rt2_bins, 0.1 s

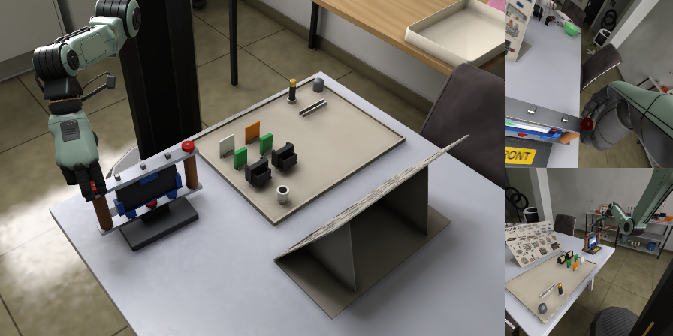R 680 -41 954, 1 1 -100, 97 23 1, 26, tips 16 34 149, 32 77 150, 8 80 150, -13 51 67. Base. Camera 1455 265 1778, -70 3 -71, 4 100 1

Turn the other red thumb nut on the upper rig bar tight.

0 128 128 128 128 128 128 168 128 128 128 127 127 128 128 127 128 128 127 130 128 128 128
